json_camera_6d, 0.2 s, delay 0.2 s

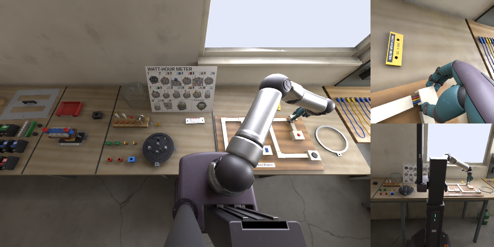R 703 -42 866, -10 54 83, 70 -56 45, 28, tips 16 25 124, 24 67 125, 6 68 125, -10 43 56, -22 42 51. Base. Head 0 63. Camera 1659, 0 -45 -89
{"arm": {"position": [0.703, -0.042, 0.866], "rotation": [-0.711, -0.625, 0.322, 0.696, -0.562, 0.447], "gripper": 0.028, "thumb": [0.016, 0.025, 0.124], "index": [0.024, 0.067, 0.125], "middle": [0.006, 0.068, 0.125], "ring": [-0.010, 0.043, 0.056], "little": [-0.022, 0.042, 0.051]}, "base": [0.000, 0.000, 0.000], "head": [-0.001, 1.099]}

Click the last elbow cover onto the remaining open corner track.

{"arm": {"position": [0.702, -0.040, 0.870], "rotation": [-0.718, -0.625, 0.308, 0.688, -0.568, 0.451], "gripper": 0.013, "thumb": [0.018, 0.046, 0.118], "index": [0.022, 0.056, 0.122], "middle": [0.006, 0.058, 0.122], "ring": [-0.010, 0.043, 0.056], "little": [-0.022, 0.042, 0.051]}, "base": [0.000, 0.000, 0.000], "head": [-0.001, 1.097]}
